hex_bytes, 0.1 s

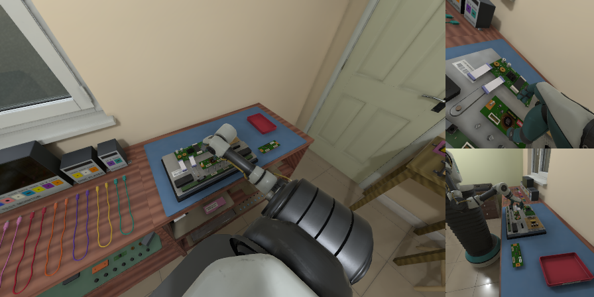R -65 596 533, 0 100 0, -65 0 76, 64, tips 15 7 124, 24 87 126, 6 86 125, -10 40 66, -22 39 60. Base. Head -46 46. Camera 713, 0 72 69, 100 0 0

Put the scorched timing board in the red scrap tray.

7DF7ED8338077F786C559800800800800800800800800800800800800800800800800800800800800
